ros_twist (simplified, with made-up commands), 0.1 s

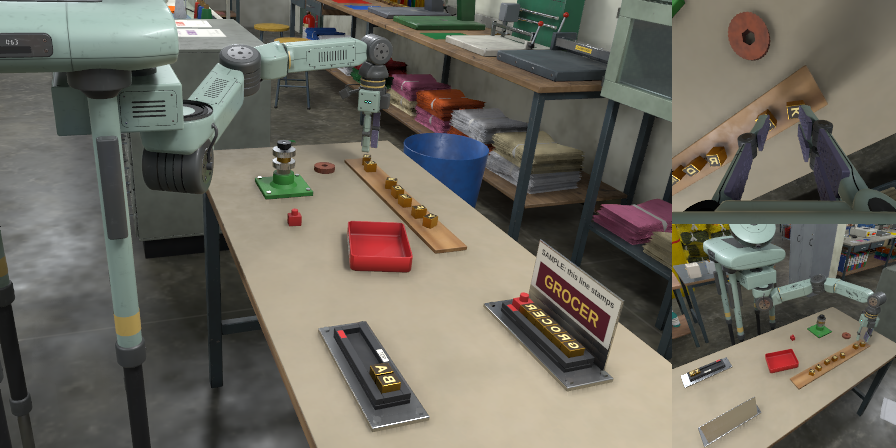R 764 340 77, -1 -1 -100, 58 82 -1, 37. Base. Camera 88 -1181 612, 33 84 -42, 94 -34 5

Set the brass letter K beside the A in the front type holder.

twist: {linear: {x: 0.016, y: 0.044, z: -0.038}, angular: {x: 0.00, y: 0.01, z: 0.43}}
gripper: {position: 0.037}
cmd_vel: {linear: {x: 0.000, y: 0.000}, angular: {z: 0.00}}
